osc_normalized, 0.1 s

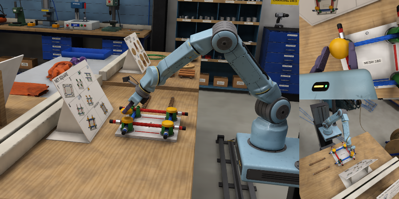R 681 52 118, 61 -4 -79, -7 -100 0, 51. Camera 388 1427 616, 14 -94 -31, -99 -16 4

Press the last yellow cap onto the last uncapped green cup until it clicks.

[-0.034, -0.138, 0.018, -0.008, 0.000, -0.030, -0.16]
